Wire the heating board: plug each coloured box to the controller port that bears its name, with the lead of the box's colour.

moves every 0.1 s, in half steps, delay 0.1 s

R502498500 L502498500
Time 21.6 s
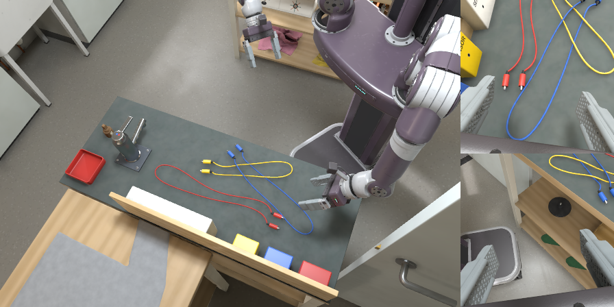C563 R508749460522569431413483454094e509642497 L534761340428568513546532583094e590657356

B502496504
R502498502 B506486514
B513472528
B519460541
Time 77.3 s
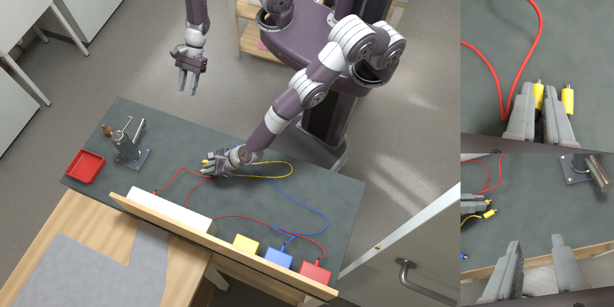C563 R437748431471576442411500545034e471637472 L450790376428569507510499600013e535702396

L502438500
L502436502e511456504
L502454502e509472504
Le504490499
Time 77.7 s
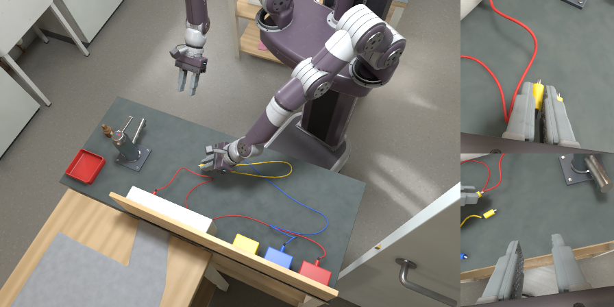C563 R437748431471576442411500545034e470637472 L450778376428569507509500600013e537693397

R502498500
hold
L502496500
L507490494500492498500
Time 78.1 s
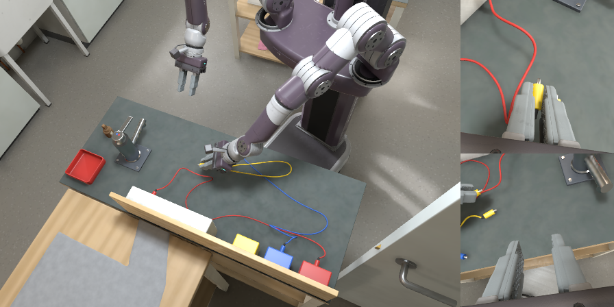C563 R437748431471576442411500545034e470637472 L450778376428569507510499600013e537691397

L514484489499484496500
L525484476498478492500
L535486463500472490500
L543490453502468489500
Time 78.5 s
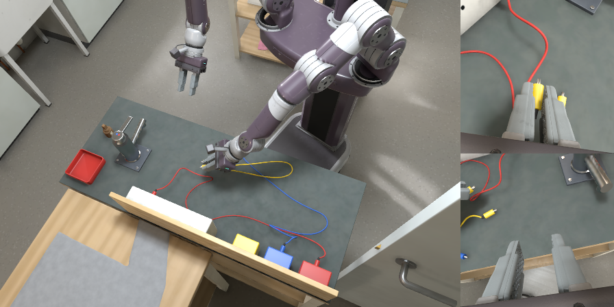C563 R437748431471576442411500545034e470637472 L453775373431572498497500600013e538687398

L550494448502466489500
L553496445502464489500
L555498445502462491500
L555498443501462494500
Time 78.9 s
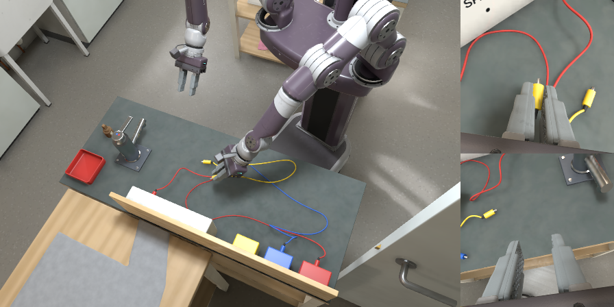C563 R437748431471576442411500545034e470637472 L463774362438577483473499596013e541681397

L556500440501462494500
L556502440499462496500
L554504439500462500500
L554504439498462502500
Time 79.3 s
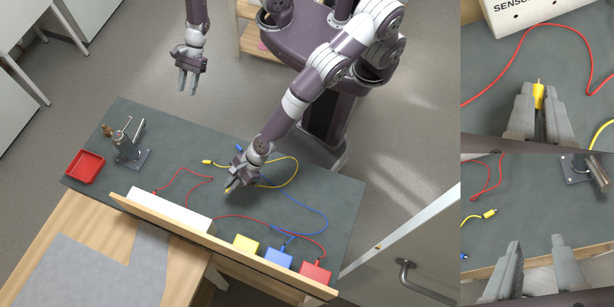C563 R437748431471576442411500545034e470637472 L474775350447579468448500585013e545680396

L553502437497462503500
L550504440493464504500
L548506440493464506500
L546508440491464506500
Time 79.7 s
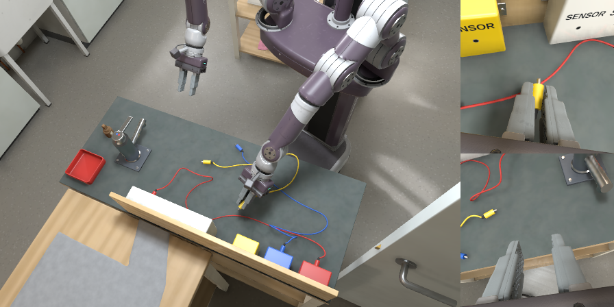C563 R437748431471576442411500545034e470637472 L484776337456576453427500569013e550684396

L543510443491464506500
L534510449489468507500e499530494
L523508458491472504500e492522490
L512506471493480504500e487516489
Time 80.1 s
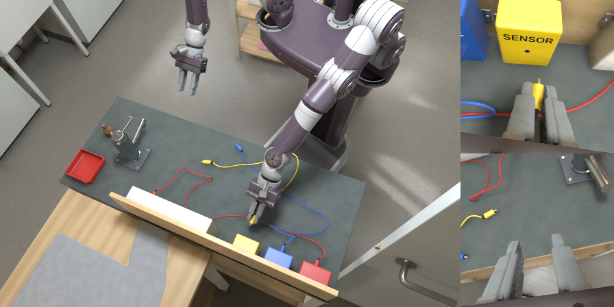C563 R437748431471576442411500545034e470637472 L492778325465571439413500549013e553692395

L506506482495486503500
L502502491
L502500498498498500500
hold
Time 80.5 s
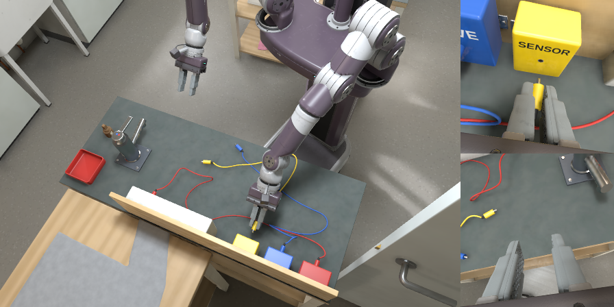C563 R437748431471576442411500545034e471637472 L493779321470569434409500542013e551694394

hold
L498502492
L494506483
L493504479
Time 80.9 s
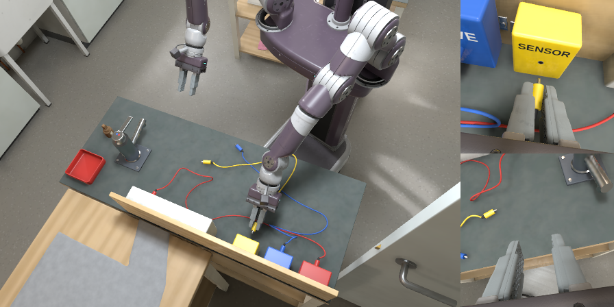C563 R438747431471576442411500545034e471637472 L492780320470569434409500542013e550695394

L494502481e483500481
L495498485e486498485
L495498489
L498498490
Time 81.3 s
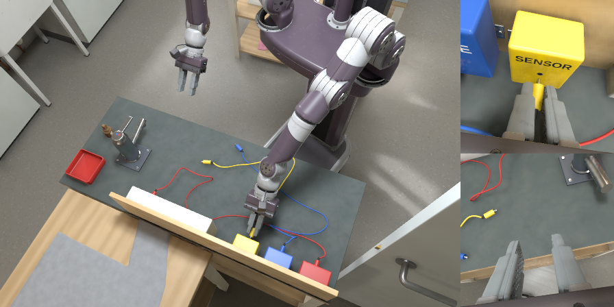C563 R437748431471576442411500545034e471637472 L491781316470569434409500542013e548695390

L498498490
L497498488
L497498488
L495498485500498500500
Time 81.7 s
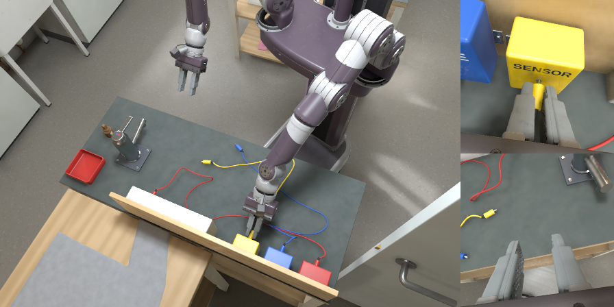C563 R438747431471576442411500545034e471637472 L490781314470569434409500542013e547696388

L494498481
L493498477
L490496476
L493496477
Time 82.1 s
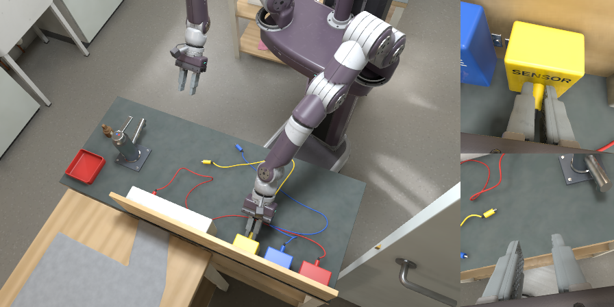C563 R438747432471576442411500545034e471637472 L489781313471570435409500541013e545696386

L493494479
L493492479
L494492481
L497494488
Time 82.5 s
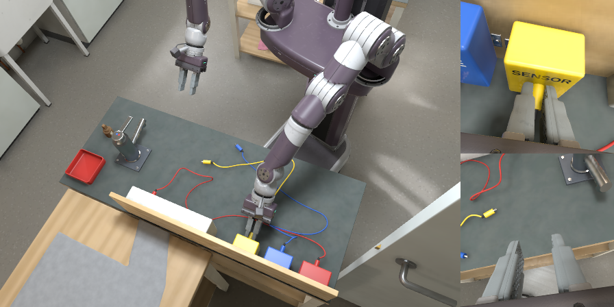C563 R438747432471576442411500545034e471637472 L489781313471571435409500541013e544695385

L501496496
L502498500
L505498503
L505498503
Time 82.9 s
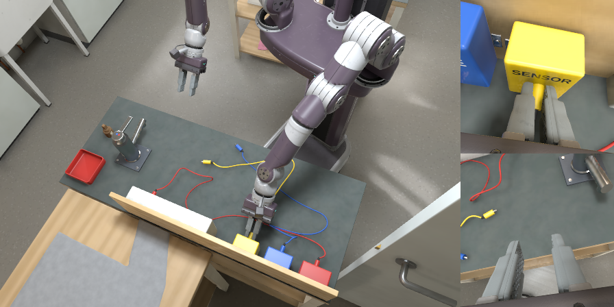C563 R437748431471576442411500545034e471637472 L489781313471569434409500541013e545695387

hold
hold
L502498502500500500517
L502498502500500500521
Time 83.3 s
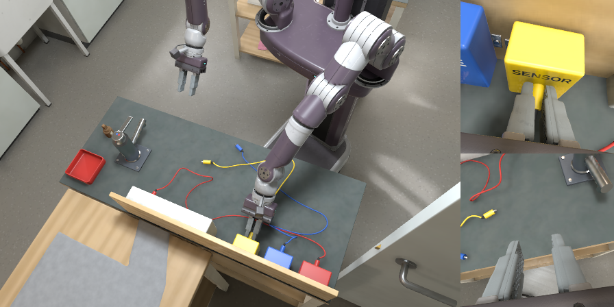C563 R437748431471576442411500545034e471637472 L489781313470569434409500541015e546696387

L506492507
L510484516
L512476526
L515470531
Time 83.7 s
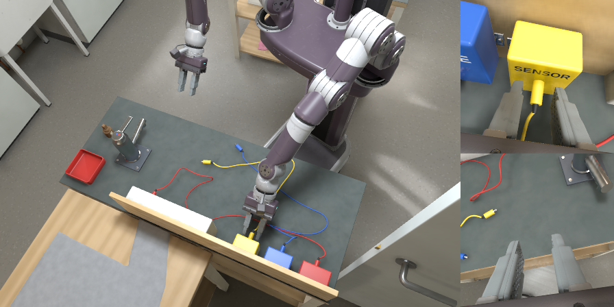C563 R437748431471576442411500545034e471637472 L490779315470569434409500541034e547694388

L518466535
Re502500498 L519464539500500500511e513456522
Re502500500 L512470536502506500500e509454514
Re502502500 L504478536505514497500e508458508
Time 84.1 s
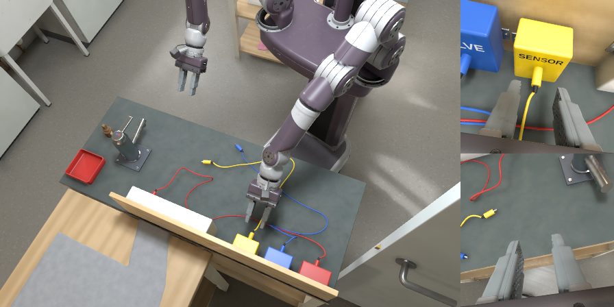C563 R437748431471576442411500545034e471637472 L493772323470569434409500542045e550687394

Re502502500 L496482546509524494500e508458508
Re502502500 L487482560511530493500e505454511
Re502500500 L477484573509532494500e501456514
L469488581509536494500
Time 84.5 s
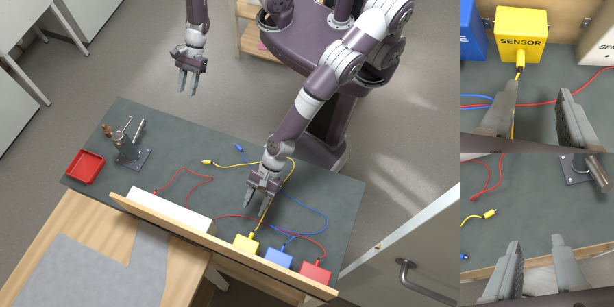C563 R437748431471576442411500545034e471637472 L492768333462573444418500557045e552678396

L464494584509538494500
L459498583507538494500
L455500582505538495500
L451502583503538497500
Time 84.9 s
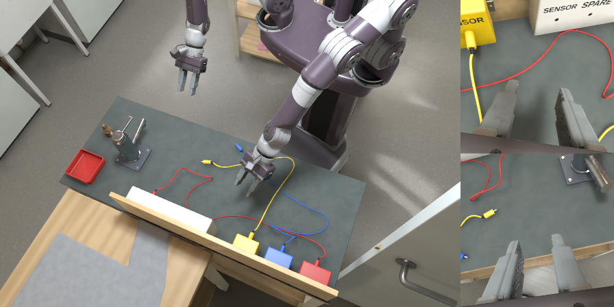C563 R437748431471576442411500545034e471637472 L483767350452578459435501576045e552673401

L449504583502538498500
L449506581502538500500
L446510578500540502500
L445514576499540506500
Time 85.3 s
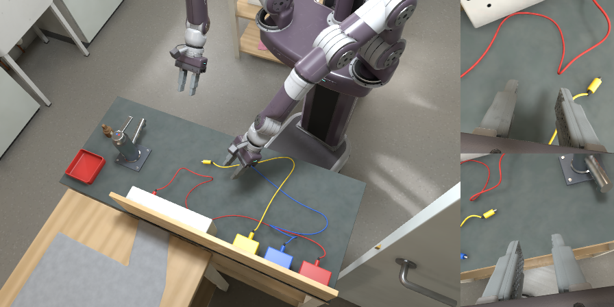C563 R437748431471576442411500545034e471637472 L473769367445579474458501591045e549674405

L444518572500538508500
L443520566498538511500
Re498500500 L443526558499538513500e478550501
Re498500498 L447532547499536515500e474556496
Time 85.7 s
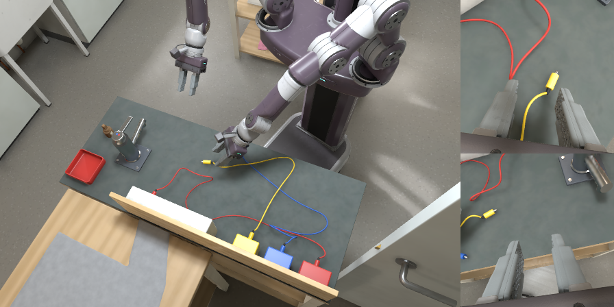C563 R437747431471576442411500545034e471637472 L461774381436576489484500599045e547683408

L456534531501532512500
L465534516501528512500
L480528502500522510500e483544479
L491520496500516508500
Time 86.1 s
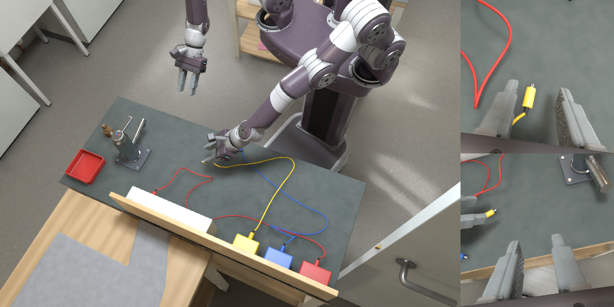C563 R437748431471576442411500545034e471637472 L452782387430571504505500600045e542694406

L497510495
hold
hold
hold
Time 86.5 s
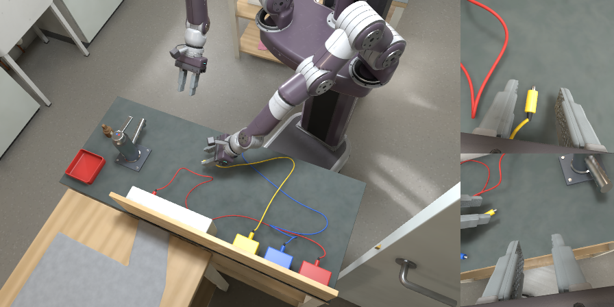C563 R437748431471576442411500545034e471637472 L451784386428569507510500599045e540698404

L503508497500500500481
L503518493
L503524495e492518494
L503522497e490514494
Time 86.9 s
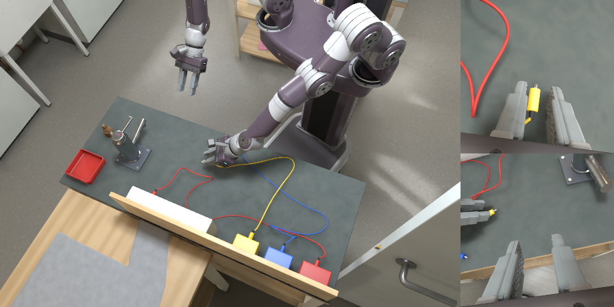C563 R437748431471576442411500545034e471637472 L451786385428569508510500599026e540700403

Re496498499 L504520499e493514495
L502514500e495512497
L502506502e497508497
L502502502500500502500e497502497
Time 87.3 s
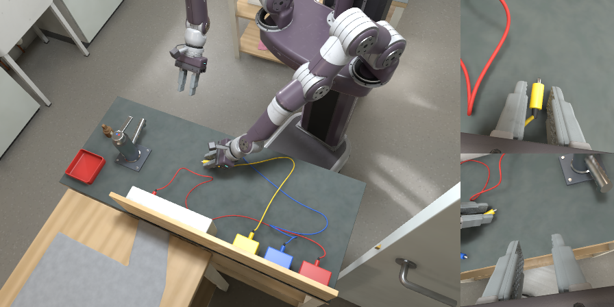C563 R437748431471576442411500545034e471637472 L451790385428569507510500599026e538703402

Le497500497
hold
hold
L502500500500500500474
hold
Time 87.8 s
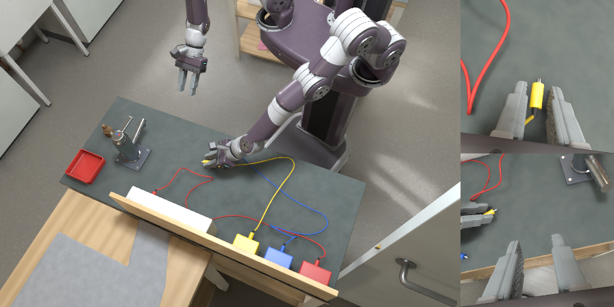C563 R437748431471576442411500545034e471637472 L451790385428569508510500599026e538702402

hold
hold
L502496502
L502478502
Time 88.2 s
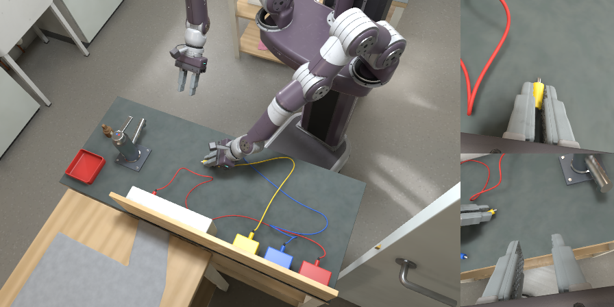C563 R437748431471576442411500545034e471637472 L451790385428569508510500599012e538703402

L502452502
L502432500
L504430501
L502452502
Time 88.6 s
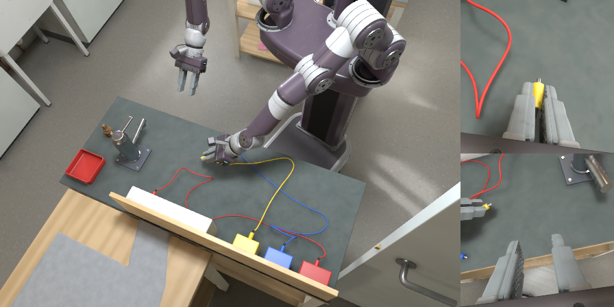C563 R437748431471576442411500545034e471637472 L451781385428569507510500599012e539695403

hold
L502496500
hold
L502496500500498500500
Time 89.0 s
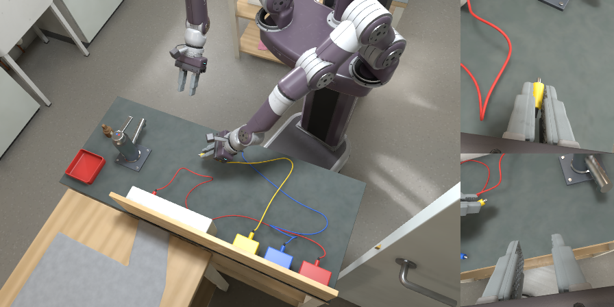C563 R437748431471576442411500545034e471637472 L451777385428569508510500599012e540690403

L503492497500492498500
L504486491499486494500
L508484480500478492500
L509486469500472490500
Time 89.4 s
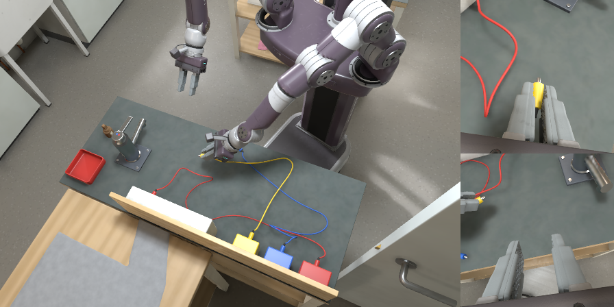C563 R437748431471576442411500545034e471637472 L451775384429571502503500600012e540688403

L511490459499466488500
L512492454501464487500
L513496450502464489500
L513500448502464491500
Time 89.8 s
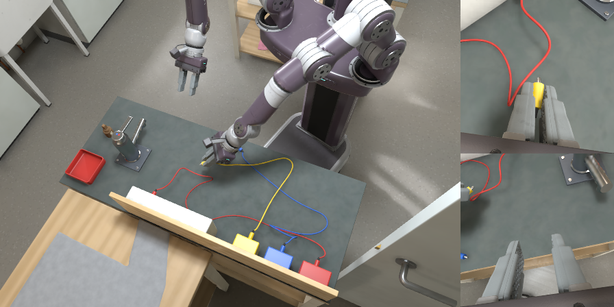C563 R437748431471576442411500545034e471637472 L453773375437576487479500598012e537682403

L513502448501462494500
L513502448501462496500
L513502448500464498500
L512502446498464500500
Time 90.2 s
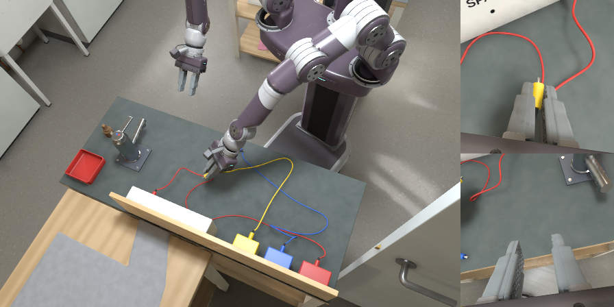C563 R437748431471576442411500545034e471637472 L455774364446579472454500589012e532679401

L512504446498462502500
L511506448497462505500
L509506449495464505500
L507506449493464506500
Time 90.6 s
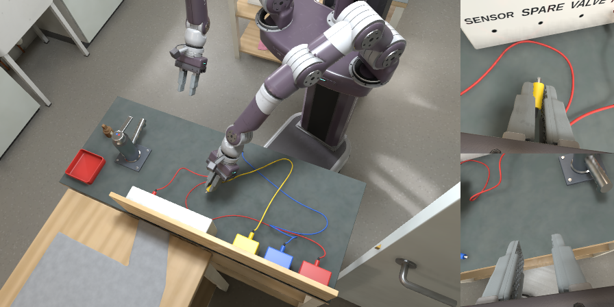C563 R437748431471576442411500545034e471637472 L457776353454578457432500573012e530682399

L507508451491464506500
L504508454490466508500
L503508460490468508500
L503508467491472506500
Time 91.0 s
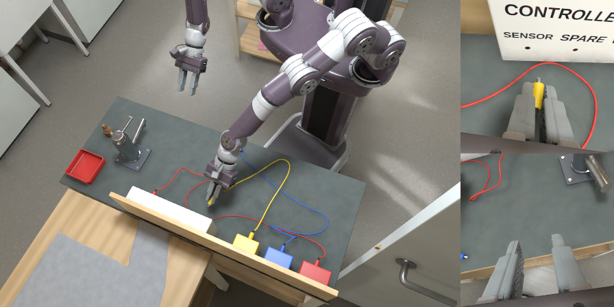C563 R437748431471576442411500545034e471637472 L458778342463573442415500553012e529690398

L501506477493480504500
L501504485494488501500
L501500494496494501500
hold
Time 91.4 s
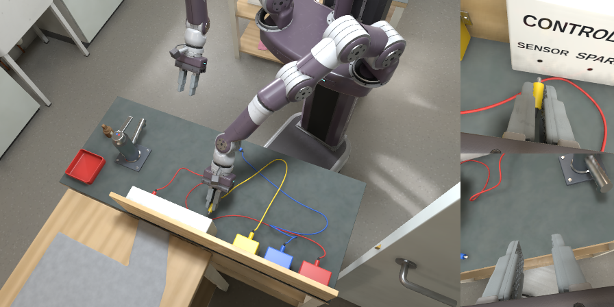C563 R437748431471576442411500545034e471637472 L458779338470570435409501542012e526697398

hold
hold
L500502492500500502500
L498506484
L496506480
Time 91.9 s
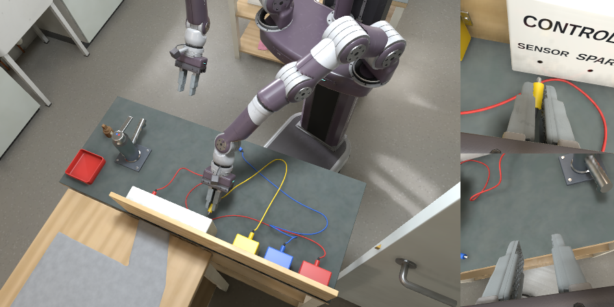C563 R437748431471576442411500545034e471637472 L458780337470569434409500541012e526698398

L496502480
L495500485
L497498488
L498496490498500500500
